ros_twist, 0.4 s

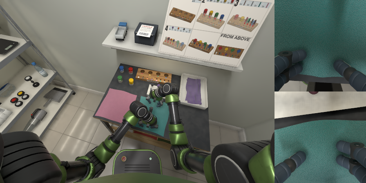R 489 -126 17, 0 -1 -100, -31 -95 1, 44, tips 0 -30 145, 12 31 146, -12 31 146. L 322 -70 16, 1 1 -100, -31 -95 -1, 42, tips 0 28 144, 12 -28 146, -12 -33 146. Base. Head 0 57. Camera 100 0 787, 54 0 -84, 0 -100 0

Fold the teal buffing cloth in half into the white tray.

right_twist: {linear: {x: 0.002, y: 0.001, z: -0.003}, angular: {x: -0.01, y: 0.00, z: 0.00}}
right_gripper: {position: 0.004}
right_thumb: {thumb_x: 0.000, thumb_y: 0.008, thumb_z: 0.000}
right_index: {index_x: 0.000, index_y: -0.013, index_z: 0.000}
right_middle: {middle_x: 0.000, middle_y: -0.014, middle_z: -0.001}
left_twist: {linear: {x: 0.002, y: -0.001, z: -0.002}, angular: {x: 0.01, y: -0.01, z: 0.00}}
left_gripper: {position: 0.000}
left_thumb: {thumb_x: 0.000, thumb_y: -0.037, thumb_z: -0.010}
left_index: {index_x: 0.000, index_y: 0.039, index_z: -0.008}
left_middle: {middle_x: 0.000, middle_y: 0.036, middle_z: -0.010}
cmd_vel: {linear: {x: 0.000, y: 0.000}, angular: {z: 0.000}}
head: {pan: 0.00, tilt: 0.00}
